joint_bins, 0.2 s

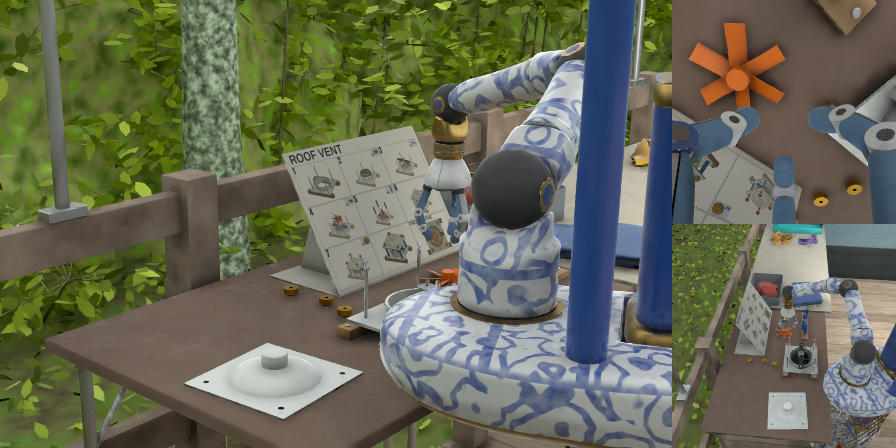R joints -71 -66 -112 88 -63 71 -108, 245 -488 123, 1 2 -100, 21 98 2, 43, tips 0 -30 147, 25 15 147, -26 15 147. Torso joints 578. Base. Camera -105 1331 665, 29 -92 -27, -95 -30 0

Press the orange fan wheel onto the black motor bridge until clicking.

114 110 119 94 122 130 114 78 128 128 128 128 128 128 128 128 128 128 128 128 128
